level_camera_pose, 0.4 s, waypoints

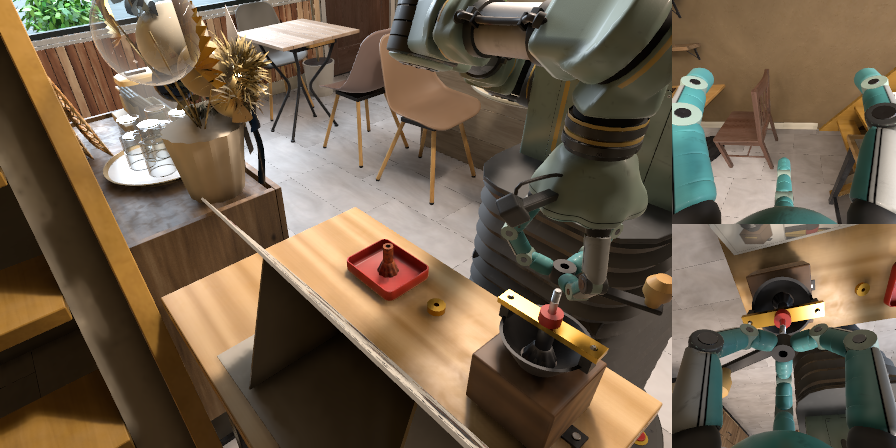R 213 326 353, 0 100 0, 7 0 100, 16, tips 0 -16 132, 14 8 132, -14 8 132. L 437 159 76, -74 7 -67, -63 -44 64, 142, tips 0 82 147, 71 -41 147, -71 -41 147. Base. Camera 540, -4 57 82, 100 7 0
R553582338500600500507500600016t500500500i500500500m500500500 L609540269426507433437456564142t500500500i500500500m500500500 B500500500

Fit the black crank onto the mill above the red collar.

R553583338501600500507500600001t500515488i480489483m521488481
